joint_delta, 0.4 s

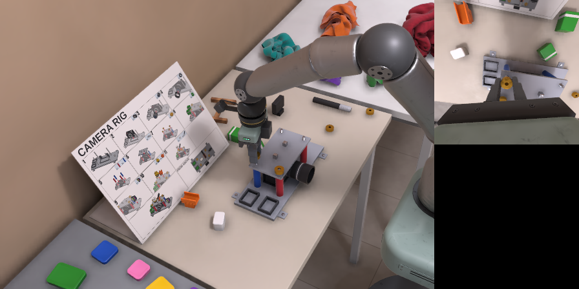R joints -52 32 -46 107 28 53 158, 505 140 131, 0 0 -100, 25 -97 0, 24. Torso joints 486. Base. Camera -24 941 1063, 47 -57 -68, -83 -55 -10

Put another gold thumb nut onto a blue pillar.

R505510509507511484492491
